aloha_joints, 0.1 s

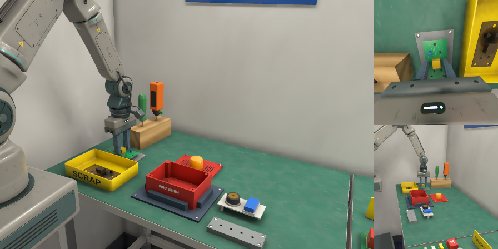R joints -9 43 -11 112 17 26 82, 533 4 30, 1 0 -100, -99 11 -1, 36. Torso joints 548. Base. Camera -272 -551 486, 87 34 -35, 38 -93 4
[-0.154, 0.752, -0.184, 1.949, 0.294, 0.458, 1.435, 0.33, 0.548, 0.000, 0.000, 0.000]

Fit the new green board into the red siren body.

[-0.155, 0.752, -0.184, 1.949, 0.294, 0.457, 1.435, 0.00, 0.548, 0.000, 0.000, 0.000]
